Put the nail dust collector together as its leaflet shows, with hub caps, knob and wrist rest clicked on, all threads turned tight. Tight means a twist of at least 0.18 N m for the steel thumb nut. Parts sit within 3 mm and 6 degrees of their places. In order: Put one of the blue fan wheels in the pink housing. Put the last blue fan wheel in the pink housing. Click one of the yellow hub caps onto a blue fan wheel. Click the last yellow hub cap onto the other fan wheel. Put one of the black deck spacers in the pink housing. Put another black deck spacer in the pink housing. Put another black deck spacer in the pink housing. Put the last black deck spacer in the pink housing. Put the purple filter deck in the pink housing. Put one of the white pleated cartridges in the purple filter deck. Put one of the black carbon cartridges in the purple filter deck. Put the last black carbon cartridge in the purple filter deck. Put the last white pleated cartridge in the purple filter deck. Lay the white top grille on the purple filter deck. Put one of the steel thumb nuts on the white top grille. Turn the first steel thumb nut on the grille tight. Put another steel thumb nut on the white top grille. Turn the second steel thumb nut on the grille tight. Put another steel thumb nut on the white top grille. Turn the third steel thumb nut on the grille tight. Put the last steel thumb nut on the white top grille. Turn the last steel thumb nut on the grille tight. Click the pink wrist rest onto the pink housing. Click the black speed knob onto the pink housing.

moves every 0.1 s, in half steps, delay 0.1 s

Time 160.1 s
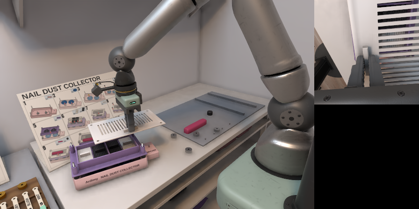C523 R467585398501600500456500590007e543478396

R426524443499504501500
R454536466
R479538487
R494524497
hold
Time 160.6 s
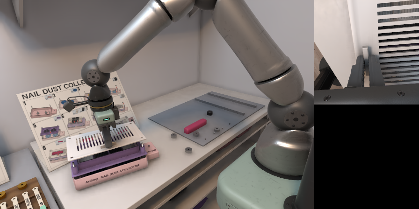C523 R456593390501600500458501591007e531485395

hold
hold
hold
R500504500501500501500
R499508501
R499510501
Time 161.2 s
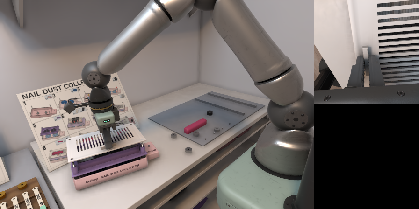C523 R456594390500600500458500591007e531485395

R500510500
R500510500
R500510500
R500512500
R500512500
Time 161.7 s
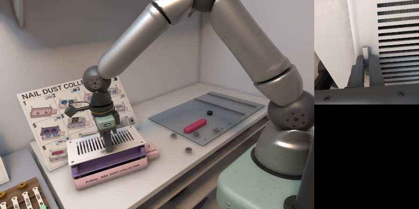C523 R456597390500600500458500591007e530486396

R500510500
R500510500
hold
R501502501
hold
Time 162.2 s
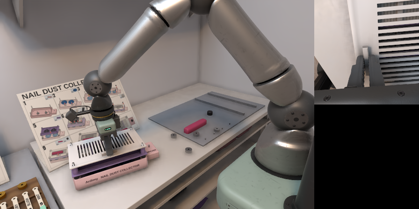C523 R456599390500600500458500591007e529487396

R500500500
R500500500500502500511
hold
R500500500
hold
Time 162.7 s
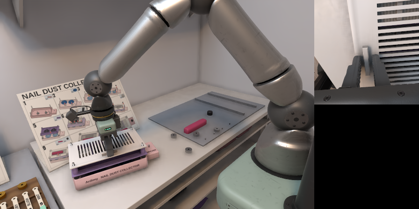C523 R456599390500600500459500591018e529487396

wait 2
R501476501
R508452509500498500522
R536452538
R564468569500496500500
R579494585500494500500
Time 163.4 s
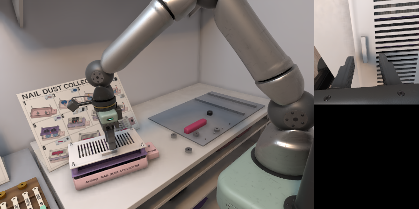C523 R461591396500600501458499591040e539481397

R586516590
R587526591500496500500
R587526591500494500500
R587526591500494500500
R586526592500496500500
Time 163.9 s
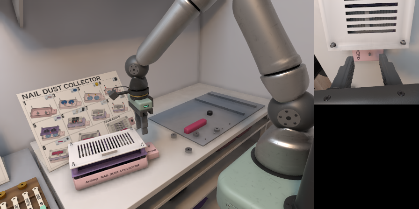C523 R488596423499600500452499588040e552476404

R586528592501496499500
R584532591501494499500
R573542577
R558552561501496501500
R536554538
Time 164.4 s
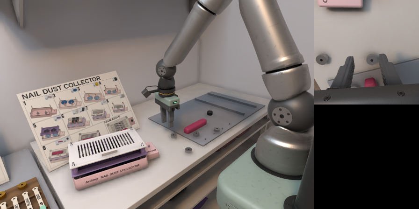C523 R508606443499600500449499586040e559478415

R517546517
R504526504
hold
hold
hold
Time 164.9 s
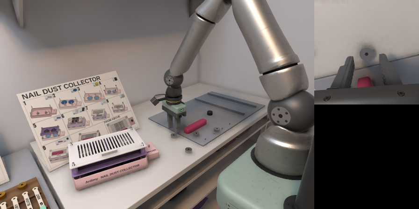C523 R512613447499600501448498586040e557481419

R500518500499502499500
R499536501
R497540500
R500532500
R500518500
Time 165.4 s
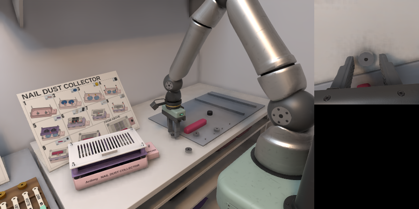C523 R511620447499600500449499586040e552485423

R500506500
hold
R500500500500500500460
hold
hold
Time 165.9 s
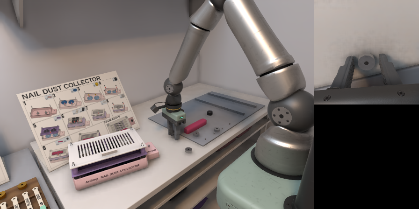C523 R511622447499600500449499586027e552485423

hold
hold
hold
R500476500
R496450496500496500500
R476432478500484500500
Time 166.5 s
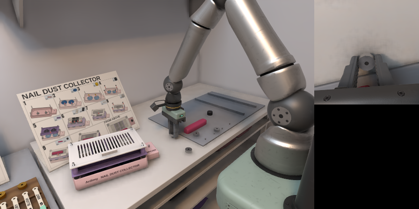C523 R511616447499600500448499585025e555482421

R454426461500468500500
R435434441500448500500
R421448429500434500500
R414460425501430499500
R413462420500430500500
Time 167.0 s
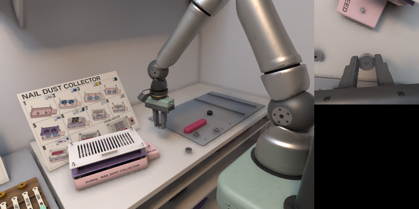C523 R492600431499600501413499549025e555478412

R413462420499430499500
R414462422500430500500
R411464422500430500500
R414462422500432500500
R414464422500432500500
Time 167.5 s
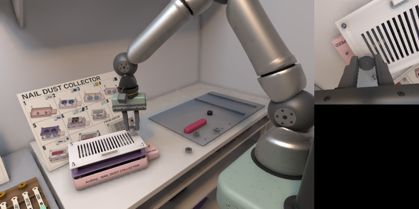C523 R468589409500600501401500484025e544482411

R414462422500430500500
R411462422499430501500
R413464423499430501500
R414466422500428500500
R417474425500430500500
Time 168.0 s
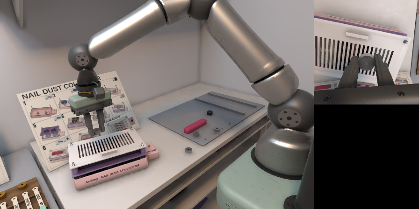C523 R443579388500600500435500424025e527494409

R431500436500444500500
R449526455500462500500
R471540475499480501500
R490542490
R499526499
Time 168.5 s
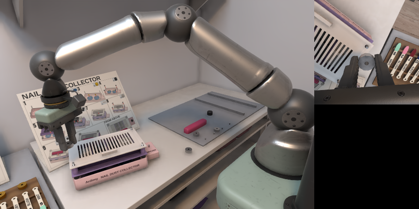C523 R431585377500600500461500408025e514505405

hold
hold
R501522501
R503544500
R500544500
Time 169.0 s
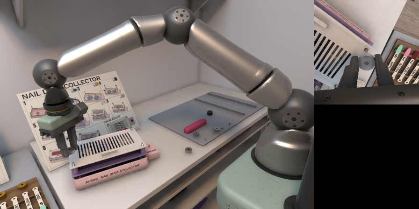C523 R431591377500600500461500408025e513507406

R500534500501500501500
R500524500
R500516500
R500512500
R500510500
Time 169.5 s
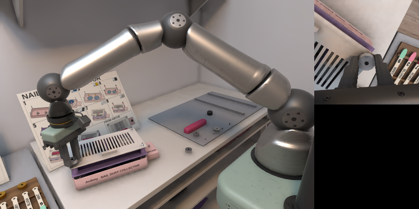C523 R431597377500600500461500408025e512509406

hold
hold
R501500501500546500500
R501500501500594500500
R501500501500610500500
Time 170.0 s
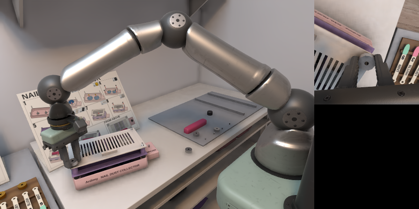C523 R431598377500600500425500434025e512507404

R500502500500610500500
R500502500500610500500
R500502500500610500500
R501502501500610500500
R501502501500608500500
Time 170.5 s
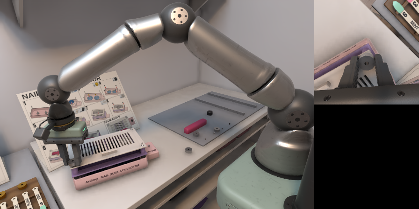C523 R431598377500600500403500524025e512503395

R500502500500608500500
R500502500500610500500
R500502500500610500500
R500502500500610500500
R500502500500610500500
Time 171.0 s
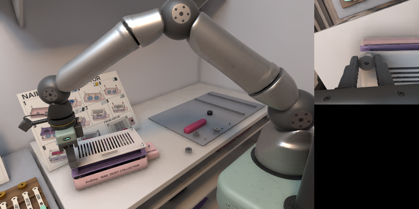C523 R431598377500600500473500596025e513501387

R500502500500610500500
R500502500500610500500
R500502500500610500500
R500502500500610500500
R500502500500610500500
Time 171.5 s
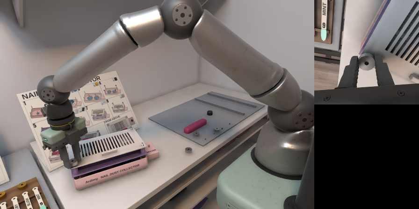C523 R431598377500600500571500571025e513500378

R500502500500608500500
R500502500500610500500
R500502500500610500500
R501502501500610500500
R501502501500610500500
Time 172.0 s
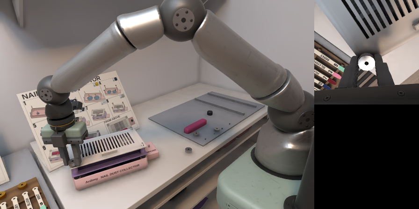C523 R431598377500600500596500473025e512500369

R501502501500608500500
R500502500500608500500
R501502501500602500500
R501502501500564500500
hold
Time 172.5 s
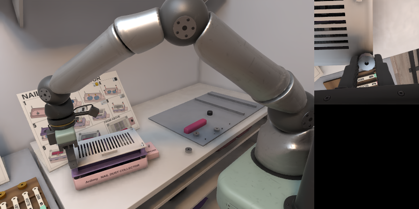C523 R431598377500600500539500408025e512502362

hold
R500502500501500499500
hold
hold
R501502501500498500510
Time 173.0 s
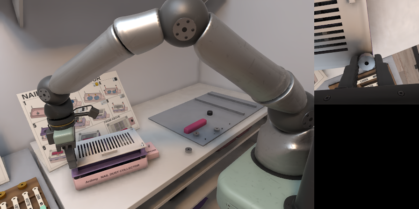C523 R431598377500600500537500407026e512502362

hold
hold
hold
R499500499500492500500
R499500499500454500500
R500500500500412500500
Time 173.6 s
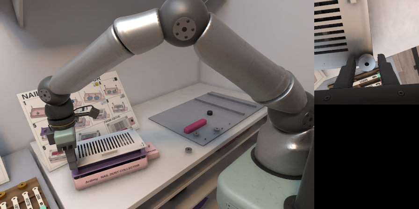C523 R431599377500600500545500411035e512502363

R501498501500394500500
R500500500500390500500
R500500500500390500500
R500500500500392500500
R500500500500390500500
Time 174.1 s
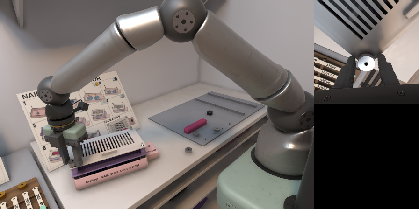C523 R431598377500600500600500501035e513500372

R500500500500390500500
R500500500499390499500
R500500500499392499500
R500500500500392500500
R500500500500390500500
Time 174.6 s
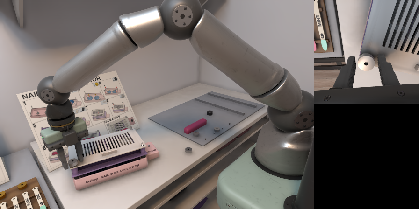C523 R431599377500600500557500582035e513500380

R500500500500390500500
R500500500500390500500
R500500500500390500500
R500502500500392500500
R500502500499392499500
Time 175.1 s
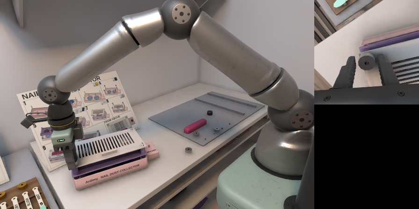C523 R431598377500600500456500590035e512501389

R500500500500390500500
R499500501500390500500
R500500500500392500500
R500500500500392500500
R500500500500390500500
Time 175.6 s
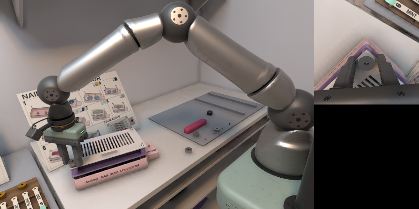C523 R431599377500600500400500506035e512504397

R500500500500390500500
R500502500500390500500
R500500500500390500500
R500500500500398500500
R500500500500438500500
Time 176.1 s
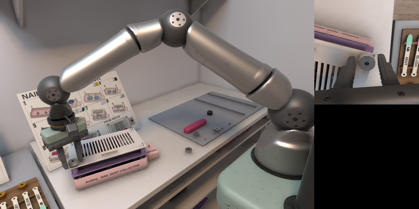C523 R431598377500600500445500416035e512509405

R501500499500480500485
hold
hold
hold
hold
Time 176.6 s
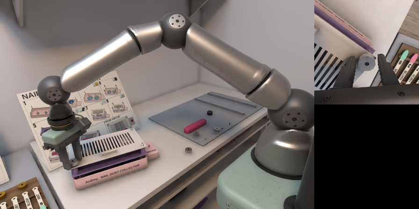C523 R431598377500600500461500408026e512509406

hold
R500500500500508500500
R500500500500546500492
R500500500500588500500
R500500500500606500500
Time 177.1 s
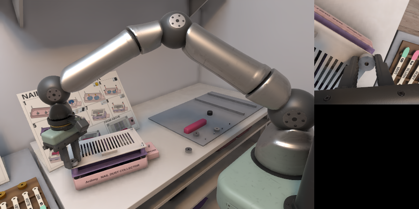C523 R431598377500600500440500420025e512507403

R500500500500610500500
R501500501500610500500
R501500501500610500500
R501500501500610500500
R501500501500610500500
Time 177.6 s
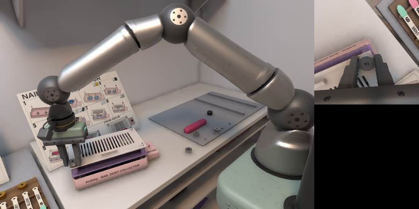C523 R431598377500600500401500513025e512503395

R501500501501610499500
R501500501501608499500
R501500501501608499500
R501502501500610500500
R501502501500610500500
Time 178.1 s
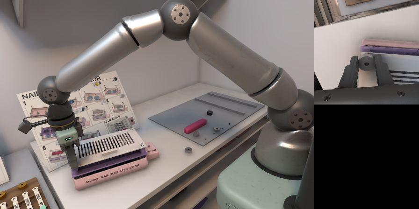C523 R431599377500600500463500593025e512501386

R501502501501610499500
R501502501501610499500
R501502501500610500500
R501502501500608500504
R501502501500608500500
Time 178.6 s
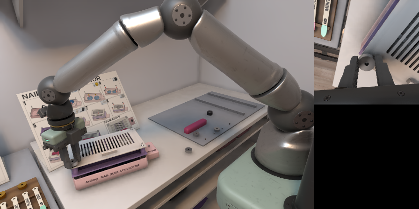C523 R431599377500600500563500578025e513500378

R500502500500610500500
R500502500500610500500
R500502500500610500500
R500502500500610500500
R500502500500610500500
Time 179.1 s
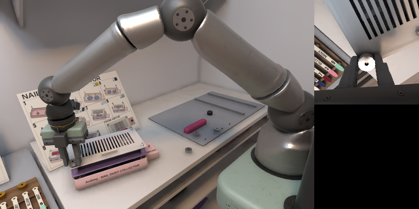C523 R431599377500600500599500483025e512500369

R500502500500608500500
R500502500500608500500
R500502500500602500500
R500502500501562499500
R500502500501520499500
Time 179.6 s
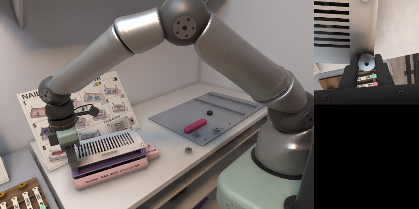C523 R431599377500600500541500409025e512502362

hold
R500502500500500500500
hold
hold
R500502500500498500510
hold
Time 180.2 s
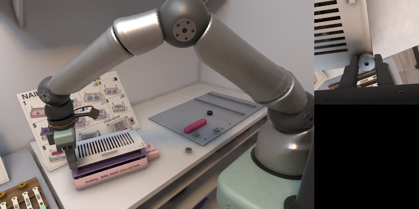C523 R431599377500600500537500407035e512502361

hold
hold
R500498500500474500500
R500498500500430500500
R500498500500400500500
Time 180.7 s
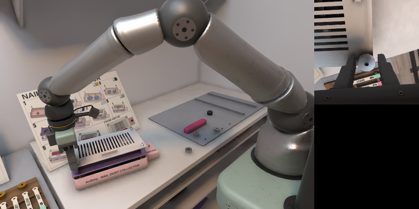C523 R431599377500600500560500420035e512502363

R500500500500392500500
R500500500500390500500
R500500500500390500500
R500500500500392500500
R500500500499390499500
